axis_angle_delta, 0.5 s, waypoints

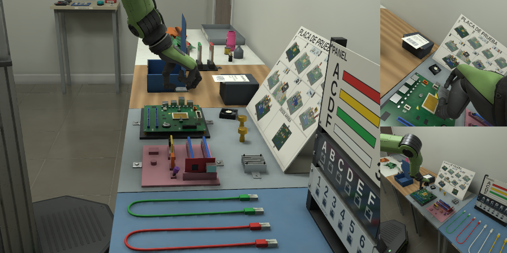R 359 -401 901, -1 4 -100, 94 -33 -2, 16, tips 17 25 107, 17 67 108, 6 45 63, -10 43 56. Base. Camera -118 -1432 1273, 41 83 -39, 90 -43 2

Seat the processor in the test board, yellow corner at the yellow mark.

position: 0.0 0.0 -5.8; rotation: 0.71 0.63 0.32 0.2; gripper: 0.1; thumb: 0.0 0.3 -0.2; index: 0.1 -0.6 -0.2; middle: 0.0 0.0 0.0; ring: 0.0 -0.1 0.1
base: 0.0 0.0 0.0
